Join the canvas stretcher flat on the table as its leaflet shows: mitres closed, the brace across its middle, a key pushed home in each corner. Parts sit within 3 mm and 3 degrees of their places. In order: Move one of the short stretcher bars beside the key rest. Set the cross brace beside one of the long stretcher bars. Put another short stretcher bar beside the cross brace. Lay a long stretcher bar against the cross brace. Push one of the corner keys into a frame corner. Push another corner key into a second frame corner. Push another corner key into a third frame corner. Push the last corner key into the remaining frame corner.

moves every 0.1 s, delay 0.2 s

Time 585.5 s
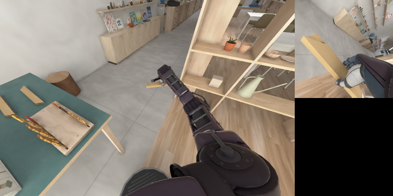C548 R527625395527596504484500599036t513522606i521571607m502571607r492534556l482532550e552594313 E476548

B526459500
B525461500
B523464500
B521467501
B520469501
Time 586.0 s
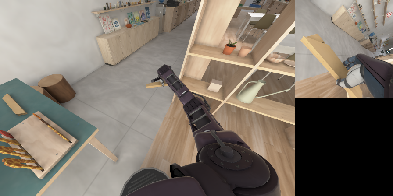C548 R527625395527596504484500599036t513522606i521571607m502571607r492534556l482532550e552594313 E476548

B518471500
B516474500
B515477500
B513480500
B511483500
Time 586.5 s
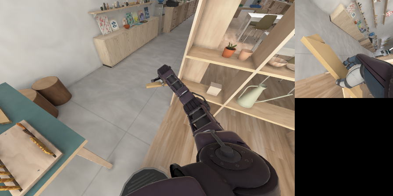C548 R527625395527596504484500599036t513522606i521571607m502571607r492534556l482532550e552594313 E476548

B509485501
B507488501
B506491500
B504494500
hold
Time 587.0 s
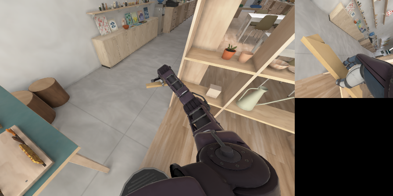C548 R527625395527596504484500599036t513522606i521571607m502571607r492534556l482532550e552594313 E476548

hold
hold
hold
hold
hold
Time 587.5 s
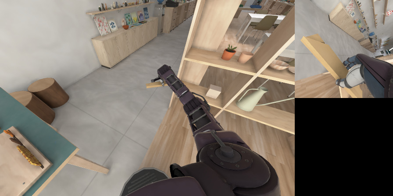C548 R527625395527596504484500599036t513522606i521571607m502571607r492534556l482532550e553594313 E476548

B502499502
B504497505
B506494508
B509492511
B512490514
